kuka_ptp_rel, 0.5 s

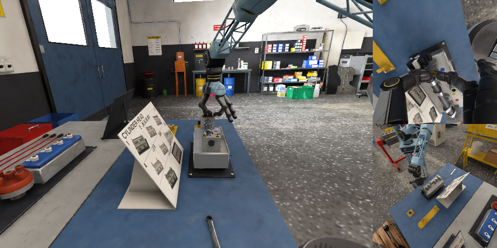R joints -47 64 -57 97 64 57 138, 749 120 174, 0 0 -100, -99 -13 0, 6, tips 0 -17 158, 30 105 171, 0 12 160, -30 104 172. Torso joints 708. Base. Camera 256 944 465, 60 -73 -33, -78 -62 -3

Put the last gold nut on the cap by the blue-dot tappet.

PTP_REL {A1 1.46, A2 -2.70, A3 3.08, A4 0.47, A5 -3.10, A6 -2.78, A7 -23.74}
GRIP(8.3)
SET_thumb({thumb_x 0.0, thumb_y -4.1, thumb_z 1.0})
SET_index({index_x 0.0, index_y 2.9, index_z -1.4})
SET_middle({middle_x 0.0, middle_y 6.2, middle_z 2.4})
SET_ring({ring_x 0.0, ring_y 2.8, ring_z -1.4})
